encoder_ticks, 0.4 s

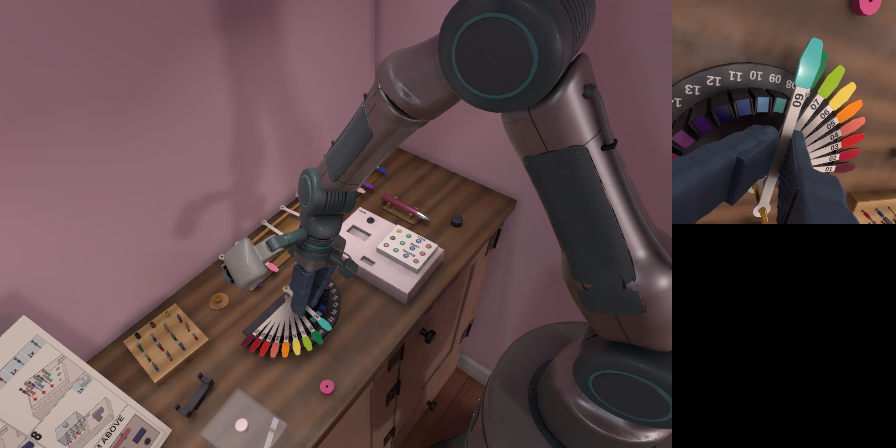R joints -6 29 119 39 33 -22, 503 140 59, 4 35 -93, 8 93 36, 7. Torso joints 217. Camera 112 413 768, 49 -48 -73, -74 -67 -6
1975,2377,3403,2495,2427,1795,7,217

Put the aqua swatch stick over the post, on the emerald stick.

1982,2392,3405,2529,2424,1756,5,217
